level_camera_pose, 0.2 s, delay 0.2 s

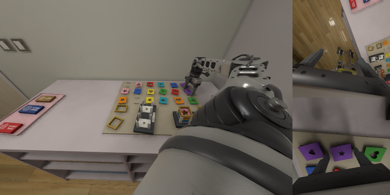R 313 427 587, -5 100 -1, 28 0 -96, 76. L -470 -25 41, 0 100 0, 64 0 77, 110. Base. Head -50 40. Camera 1315, 0 64 76, 100 0 0
R578607397495600499528500404076 L382494260500600500564500577110 B500500500 E500500

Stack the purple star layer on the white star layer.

R578606397495600499528500404059
